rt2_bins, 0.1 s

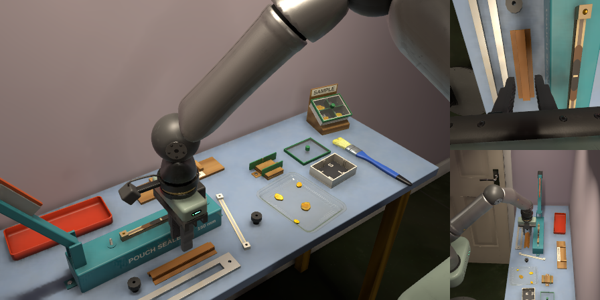R 474 336 67, 0 1 -100, 100 -1 0, 28. Camera -42 614 685, 66 -48 -58, -58 -81 1

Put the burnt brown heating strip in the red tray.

0 136 120 136 137 128 128 190
